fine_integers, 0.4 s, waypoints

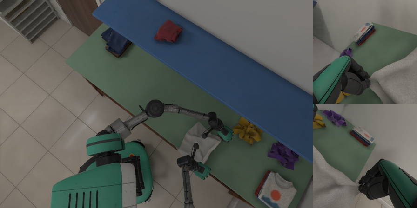R 573 -26 64, 20 -9 -98, 75 -63 21, 0, tips 15 35 125, 22 47 125, 4 46 125, -12 47 122, -28 49 109. L 739 121 60, 18 -12 -98, -61 77 -20, 0, tips 16 -39 124, 21 -50 126, 4 -46 125, -13 -47 122, -27 -49 109. Base. Camera 312 106 1219, 5 27 -96, 98 -19 0
57303,-2582,6358,26837,12610,2154,0,1524,3544,12454,2183,4733,12460,384,4608,12502,-1218,4684,12187,-2809,4923,10946,73860,12118,6034,-9963,28314,-2608,0,1553,-3860,12356,2052,-5041,12554,376,-4613,12543,-1273,-4711,12171,-2719,-4893,10873,0,0,0

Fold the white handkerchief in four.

57997,-3492,5670,26795,12577,2233,0,1669,5177,11895,2016,3905,12091,461,4174,12254,-1218,4689,12191,-2801,4922,10946,74661,11248,5382,-9935,28267,-2707,0,1608,-5034,11951,1994,-3878,12100,433,-4277,12349,-1272,-4733,12169,-2755,-4933,10872,-12,12,0
